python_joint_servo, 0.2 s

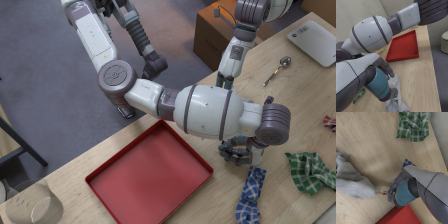R joints 124 13 -78 51 76 -109 8, 875 -97 894, -60 -43 -68, 65 24 -72, 0, tips 22 47 153, 28 66 155, 6 59 149. L joints 119 39 -64 110 82 -76 16, 713 12 995, 0 0 -100, -60 80 0, 37, tips 21 -30 153, 30 -87 154, 6 -88 154. Torso joints 278. Base. Camera 1069 -467 1790, -41 29 -87, 58 82 0
right.servo_j([2.173, 0.232, -1.367, 0.897, 1.318, -1.895, 0.143])
right.gripper.move(0.000)
right.move_thumb(0.022, 0.047, 0.153)
right.move_index(0.028, 0.066, 0.155)
right.move_middle(0.006, 0.059, 0.149)
left.servo_j([2.076, 0.686, -1.117, 1.926, 1.428, -1.335, 0.286])
left.gripper.move(0.037)
left.move_thumb(0.021, -0.030, 0.153)
left.move_index(0.030, -0.087, 0.154)
left.move_middle(0.006, -0.088, 0.154)
torso.move(0.278)
base.move(0.000, 0.000, 0.000)

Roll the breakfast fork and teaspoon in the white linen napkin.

right.servo_j([2.173, 0.232, -1.367, 0.898, 1.318, -1.895, 0.143])
right.move_thumb(0.013, 0.075, 0.140)
right.move_index(0.029, 0.050, 0.148)
right.move_middle(0.008, 0.045, 0.140)
left.servo_j([2.068, 0.676, -1.127, 1.910, 1.412, -1.320, 0.278])
left.gripper.move(0.027)
left.move_thumb(0.022, -0.035, 0.152)
left.move_index(0.029, -0.084, 0.154)
left.move_middle(0.006, -0.085, 0.154)
